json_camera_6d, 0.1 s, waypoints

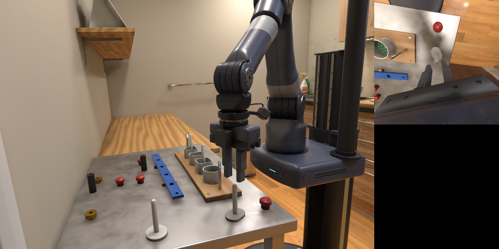R 112 117 543, 5 98 20, 63 12 -76, 27. Base. Camera 342, -6 -98 -20
{"arm": {"position": [0.112, 0.117, 0.543], "rotation": [0.772, -0.166, 0.614, 0.634, 0.122, -0.764], "gripper": 0.027}, "base": [0.000, 0.000, 0.000]}

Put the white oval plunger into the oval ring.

{"arm": {"position": [0.113, 0.135, 0.547], "rotation": [0.780, -0.168, 0.603, 0.624, 0.120, -0.772], "gripper": 0.027}, "base": [0.000, 0.000, 0.000]}
